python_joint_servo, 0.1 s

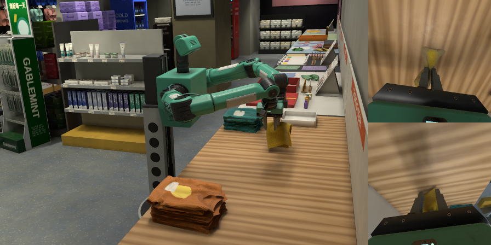R joints 107 64 -95 91 -65 89 -61, 595 -379 184, 1 35 -93, -100 1 -1, 30. L joints 107 -15 -101 53 -68 88 -115, 612 -200 152, 0 1 -100, 1 100 1, 8. Torso joints 503. Base. Camera 765 -2019 727, -32 90 -30, 95 32 -5
right.servo_j([1.861, 1.115, -1.658, 1.588, -1.127, 1.559, -1.059])
right.gripper.move(0.030)
left.servo_j([1.864, -0.255, -1.766, 0.925, -1.191, 1.540, -2.005])
left.gripper.move(0.008)
torso.move(0.503)
base.move(0.000, 0.000, 0.000)

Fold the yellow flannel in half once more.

left.servo_j([1.862, -0.251, -1.763, 0.928, -1.191, 1.535, -2.006])
left.gripper.move(0.004)
